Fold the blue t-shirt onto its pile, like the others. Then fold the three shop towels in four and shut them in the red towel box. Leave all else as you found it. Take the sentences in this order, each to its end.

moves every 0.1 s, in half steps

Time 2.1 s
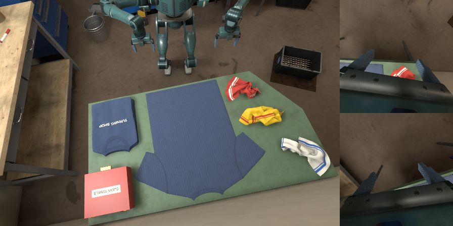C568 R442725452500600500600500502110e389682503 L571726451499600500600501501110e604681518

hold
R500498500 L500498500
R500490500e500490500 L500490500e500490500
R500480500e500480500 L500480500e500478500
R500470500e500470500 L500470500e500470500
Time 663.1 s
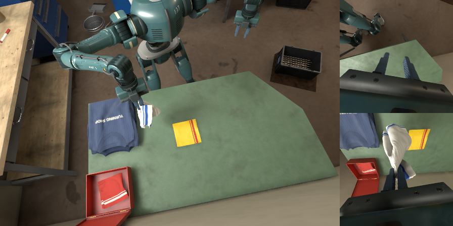C568 R456669325510597476593500538007e386636369 L585692436500600500595500469038e601660505

B509539478
B509539477
B509539477
R500500500 B509539477
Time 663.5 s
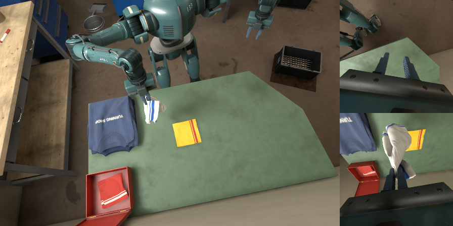C568 R464669330508597476595500531007e396636380 L599692432500600500593500462038e621660500

B509539478
B508539478
B508538478
B508537478
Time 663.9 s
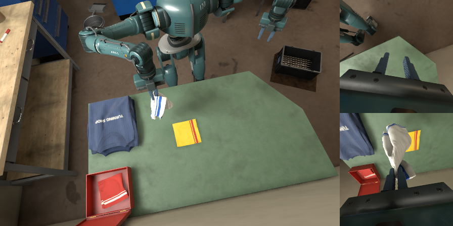C568 R471669335507597475597500525007e408636389 L612692428500600500590500456038e640660494

B509536479
B508536479
B508535480
B507533481
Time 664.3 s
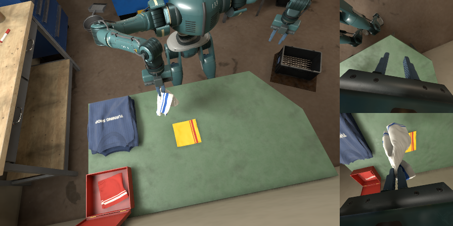C568 R479669339505597475598500518007e419636397 L627692422500600500587500450038e657660487

B507531482
B507530482
B506529483
B506527485
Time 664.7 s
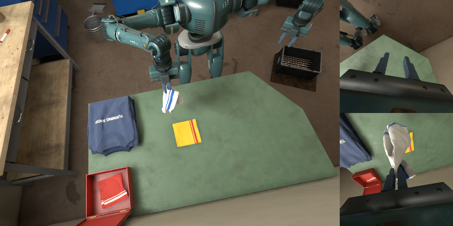C568 R485669342504597475599500513007e428636404 L638692417500600500584500445038e672660480

B505524486
B505522487
B505520488
B504518489
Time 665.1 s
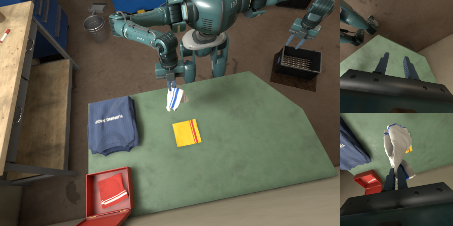C568 R490669345503597474600500509007e436636408 L645692413500600500581500442038e682660474

B503516491
B503514492
B502511494
B502509495
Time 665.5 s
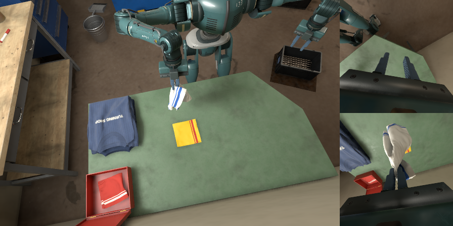C568 R493669346502597474600500506007e440636410 L650692410500600500580500440038e688660470

B501506496
B501504498
hold
hold
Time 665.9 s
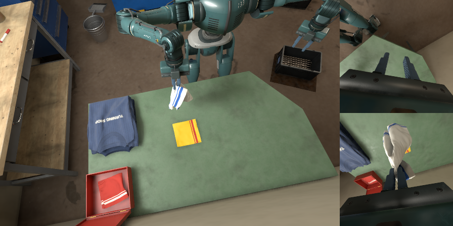C568 R494669346502597474600500505007e442636411 L652692409500600500580500439038e690660469

hold
hold
hold
hold
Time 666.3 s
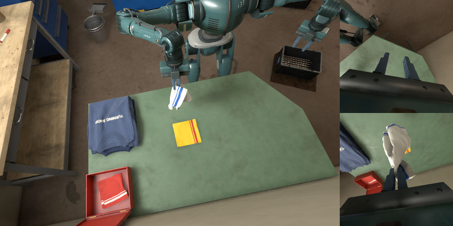C568 R494669346502597474600500505007e442636411 L652692409500600500580500439038e690660469

hold
hold
hold
hold
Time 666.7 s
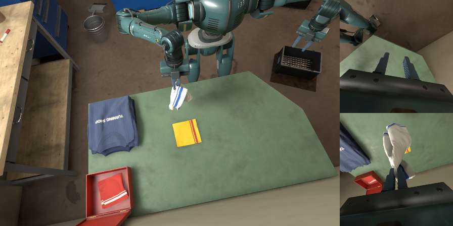C568 R494669346502597474600500505007e442636411 L652692409500600500580500439038e690660469

hold
hold
hold
hold
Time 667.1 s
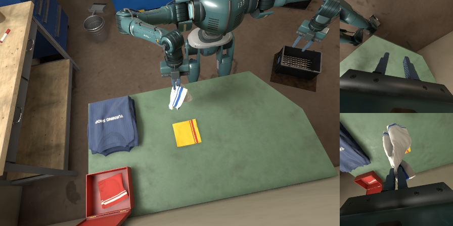C568 R494669346502597474600500505007e442636411 L652692409500600500580500439038e690660469

hold
hold
hold
hold
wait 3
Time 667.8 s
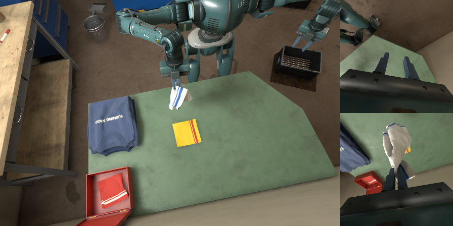C568 R494669346502597474600500505007e442636411 L652692409500600500580500439038e690660469

R512502504 L494504490498504502500
R528506509502498500500 L484510478496510506500
R548510513504498500500 L473518465496518510500
R560512517504498500500 L467522455494524514500
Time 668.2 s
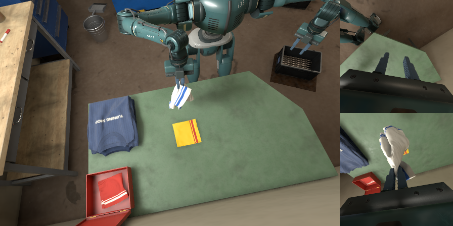C568 R498670347502597475600500506007e444635409 L649693406497600498576501435038e690659466

R566512519506496500500 L465524451492526516500
R566512521506496500500e534480477 L463522451492526516500
R566512521504496500500 L461522451492526516500
R566512521504496500500 L463522451492526516500
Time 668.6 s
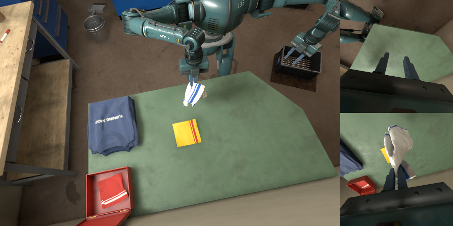C568 R514673352502598479600500509007e451632404 L640699394483598495559506420038e689659459

R566514519506496500500 L463522453490526514500
R566512519506498500500 L463522453490526514500
R566512521506498500500 L463522451492526516500
R566512521506496500500e548484479 L463522451492524516500
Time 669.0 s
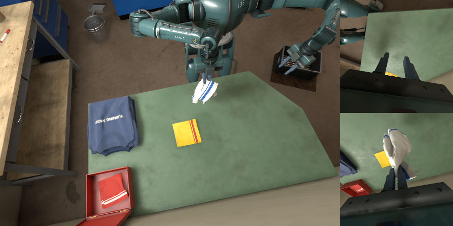C568 R529676357501599484599500510007e461629398 L632704383470595494541507409038e687661450

R566512519504496500500 L463522453492524516500
R566512521504496500500 L463520455492526516500
R564512521506496500500 L463520453492526514500e483504458
R564512521506498500500 L463522451492526514500
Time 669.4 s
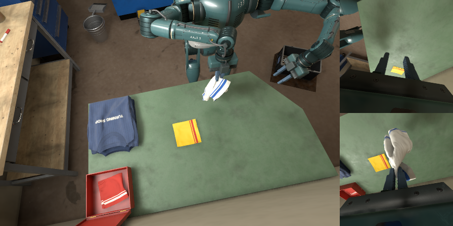C568 R543679361501599487599500513007e472627393 L624709372458591495522505403038e684663440

R566512521504498500500 L463520453492526516500
R564512519504496500500e554492485 L465520457492524516500
R550510515 L471516465492518512500
R532508511504498500500 L481512476494512508500
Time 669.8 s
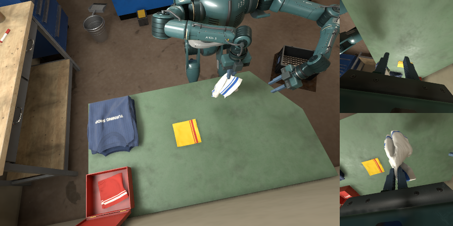C568 R557681365501600490599501515007e484626389 L616713363448586499504501400038e679666430

R516504506 L490506488
R506500502500500498500 L498500496498502500500
hold
L500500500500500500500
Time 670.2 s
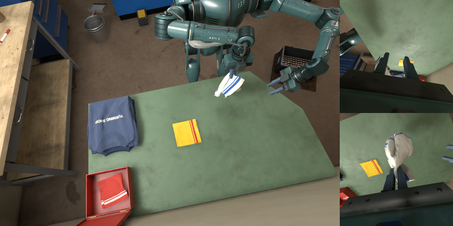C568 R559682365502600491599500515007e485626389 L615714361447585499501500400038e678667429

L500500500
hold
hold
hold
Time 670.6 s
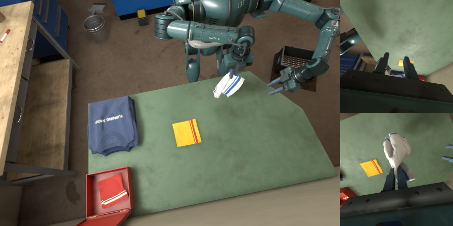C568 R559682365502600491599500515007e485626389 L615714361447585499501500400038e678667429

hold
hold
hold
hold
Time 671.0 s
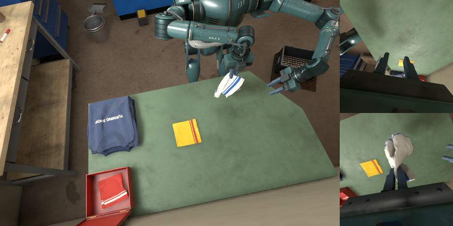C568 R559682365502600491599500515007e485626389 L615714361447585499501500400038e678667429

hold
hold
hold
hold
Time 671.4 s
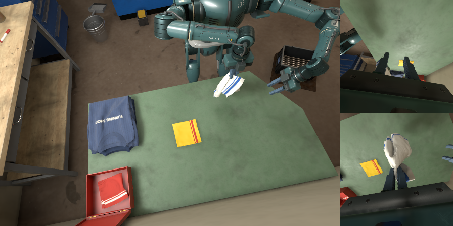C568 R559682365502600491599500515007e485626389 L615714361447585499501500400038e678667429

hold
hold
hold
hold
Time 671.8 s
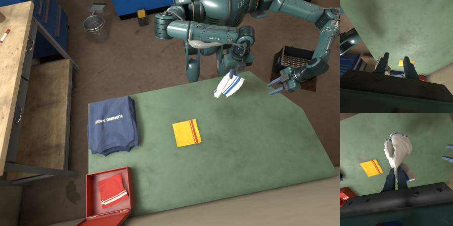C568 R559682365502600491599500515007e485626389 L615714361447585499501500400038e678667429

hold
hold
hold
hold
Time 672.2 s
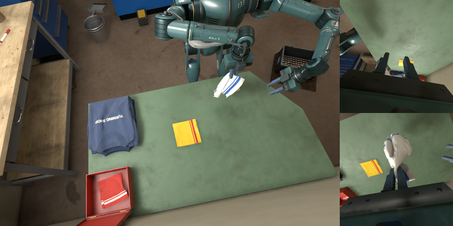C568 R559682365502600491599500515007e485626389 L615714361447585499501500400038e678667429

hold
hold
hold
hold
hold
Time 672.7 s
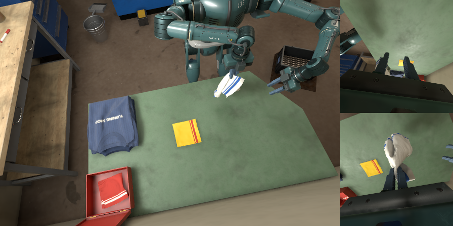C568 R559682365502600491599500515007e485626389 L615714361447585499501500400038e678667429

hold
hold
hold
hold
hold
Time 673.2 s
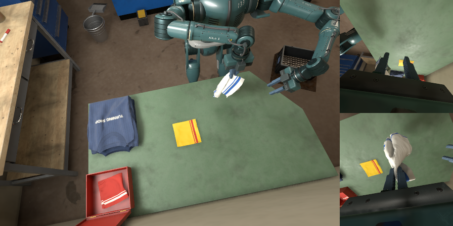C568 R559682365502600491599500515007e485626389 L615714361447585499501500400038e678667429

R506510506 L502502506500500496500
R514522514 L504502512500498494500
R522536520 L504504522500496490500
R526548521 L507508528502496486497
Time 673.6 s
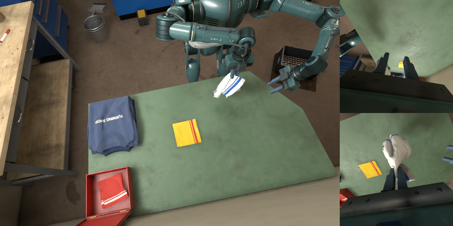C568 R562686368502600491599500515007e487627388 L616715364451587498503500400038e679666431

R524554515 L505512530502496484500
R520554508498500500500e522514492 L503514530500496484500
R516554496496500500500e518512494 L501514530500496484500
R512552482492500498500 L499516530502496484500
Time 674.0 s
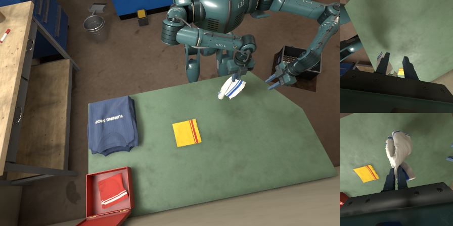C568 R566698369501599490599500515007e492631385 L616718371462592497506499400035e680665433

R509554472490500498500 L495520528502496484500
R509556466490500498500 L495522528502496484500
R507554464490500498500 L495522528502496486500
R505550466490500498500 L493520526502498488500
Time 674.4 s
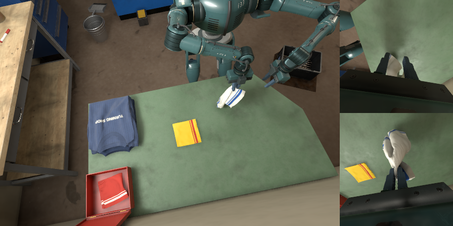C568 R568711362502598482599500515007e495637383 L615722377473596497509500400035e681664434

R505550466490500498500 L491518526502498490500
R505550464490500498500e514522492 L491518524502498492500
R505550462490500498500e516524492 L490518522502498492500
R507550462490498498500e516526492 L490518522500498490500
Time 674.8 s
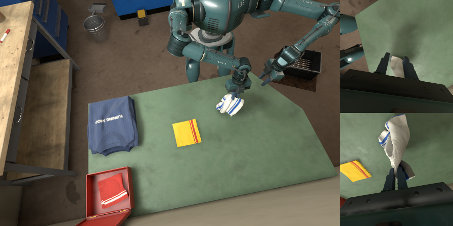C568 R569720355503597476599500515007e498642381 L613726382479598498510500401035e680665433

R507548460490500498500e516530492 L490516520500498490500
R505548460490500498500e516528494 L490516518502498492500
R505548460492500498500 L490516516502498492500
R507546460492500498500 L490516514502498492500
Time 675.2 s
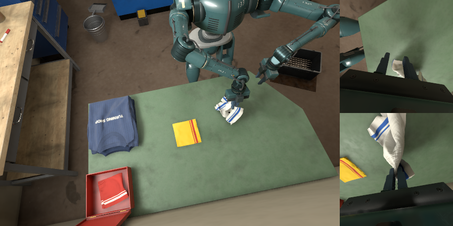C568 R571733345505595469599500515007e502649379 L611730387487599498512500401035e679665430

R505546460492500498500 L488516514502498492500
R505546460492500498500 L488516512500498492500
R505546460492500500500 L488514510500498492500
R507546460494500500500 L488514510502498492500
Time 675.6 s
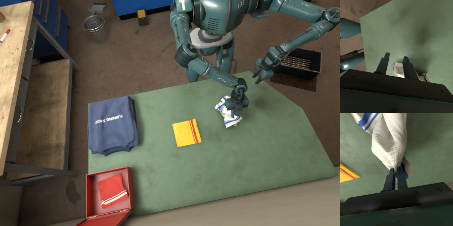C568 R572743336505593463599500515007e506657378 L608733389493600499514500401035e676666427

R507544458494500498500 L488516510502498492500e481496476
R507542458492500498500 L488514508502498492500e484498478
R503534466 L490510506500498494500e488500484
R502522478496500500500 L494508504500498496500
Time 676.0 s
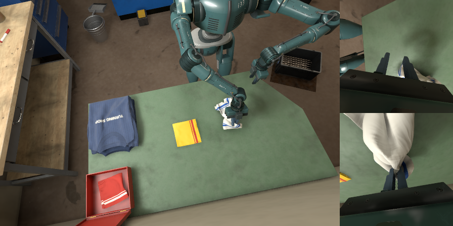C568 R573752327506591460599500515007e511666378 L606736391499600500515500401035e673666422

R502508488
hold
hold
hold
R500500500
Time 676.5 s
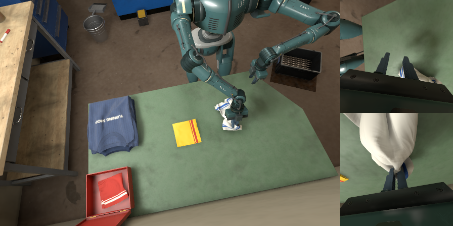C568 R574753326506591458599500515007e512667378 L605737392500600500515500401035e673666422

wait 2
R500502498
R500504498500500498507
R502504498
R500502498500500500514
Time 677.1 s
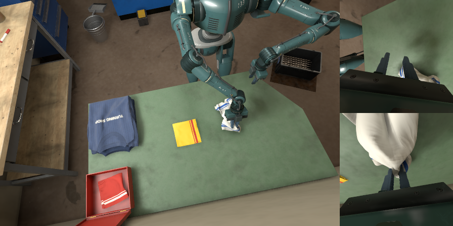C568 R574754325507591458599500515019e512668379 L605737392500600500515500401035e673666422

R500500498
R500500498
hold
R500500500500500500510
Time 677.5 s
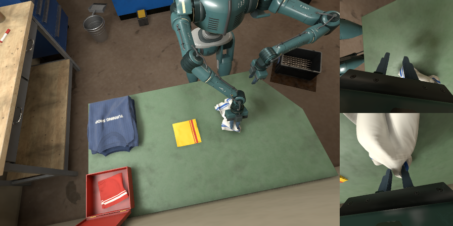C568 R574754325506591458599500515028e512668379 L605737392500600500515500401035e673666422

hold
hold
R500500500
R500494502500498500500
R498480506504494502500 L498500498500498500500
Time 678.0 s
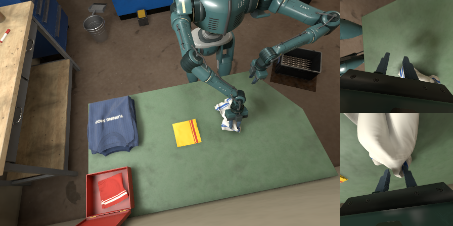C568 R574753326507591459599500516034e512668378 L605737392500600500516500401035e673666422

R492456510508492502500 L494502494
R486432516510492502500e470448497 L492502488500496500500
R485430524510488502500e464444499 L490502486500496500500
R481448528510482504500 L490502486500494500500
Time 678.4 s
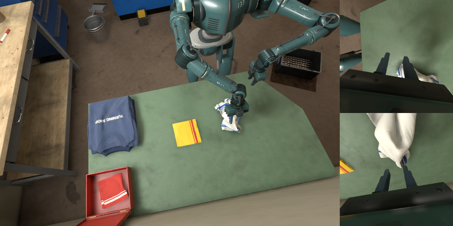C568 R571740330509594466597500525034e505658378 L604737389500600500519500402035e671667420

R477468533510476506500 L488502486500494500500
R473480537510470506500 L486502484500494500500
R467484541510466506500 L486502484500492500500
R463488545510466506500 L484502486500492500500
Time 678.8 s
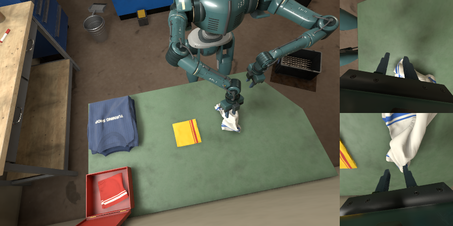C568 R565735338511596475590501544034e495654378 L601738386500600500523500403035e668667417

R461490549510466508500 L484502484500492500500
R461492551510466508500e460484507 L484502484500492500500
R463494549510468506500e460484509 L486502484500492500500
R465496549510468506500 L486502486500492500500
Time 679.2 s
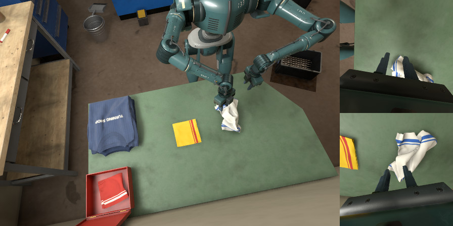C568 R556733350512598486574501568034e485651380 L597738382500600500530500405035e664668413

R467500547510466508500 L486502486500492500500
R471502545508466510500 L486502488500494500500
R473506543506466510500 L488502488498494500500
R475510543506466510500 L488502490498492500500
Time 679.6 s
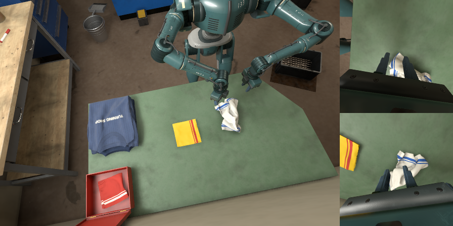C568 R549734360508600494553501585034e479650381 L594739380500600500535500406035e661669411

R475514541506466510500 L486502490500492500500
R477518541504466510500 L488502490500494500500
R481518536504470510500e502498500 L490502492500494500500
R487514526504478508500 L494502494
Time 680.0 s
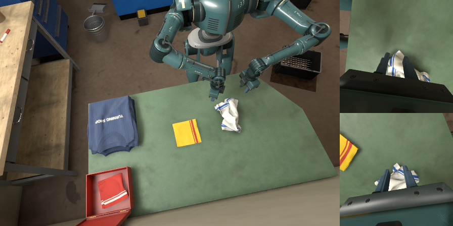C568 R545737368501600499531500595034e477651382 L591739378500600500540500408035e658669409

R492508514502488504500 L496502496500498500500
hold
hold
R502500500500500500500
hold
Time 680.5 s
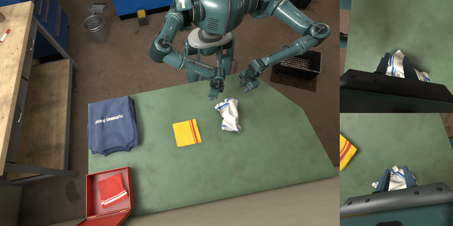C568 R544738370500600500528500596034e478651382 L591739378500600500540500408035e658670408

R502502498500498500500
R506508494500492500500
R514516488500484500500
R518524484500478500500
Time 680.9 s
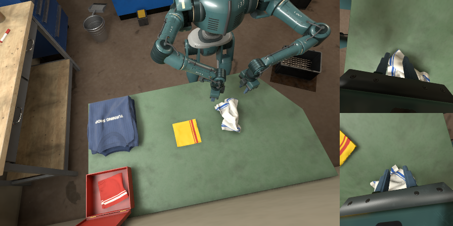C568 R546740368500600500522500598034e479652381 L591739378500600500540500408035e658670408

R518530484500476500497
R516534486500474500500
R512534488498476500500
R508536490498480500500
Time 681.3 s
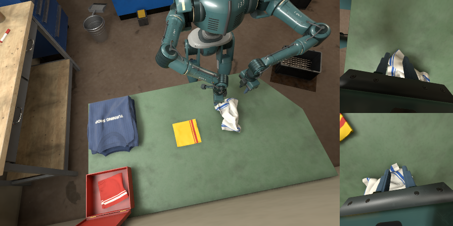C568 R549746365500600500505500600031e484658379 L591739378500600500540500408035e658670408

R506534492500484500500
R504526496500488500500
R502516498
R500506500500498500500
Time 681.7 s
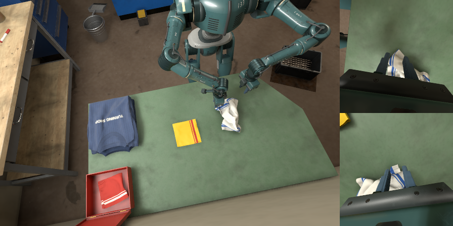C568 R550753364500600500494500600031e486662379 L591739378500600500540500408035e658670408

hold
hold
R502508498500498500500e510500498
R506516496500496500500
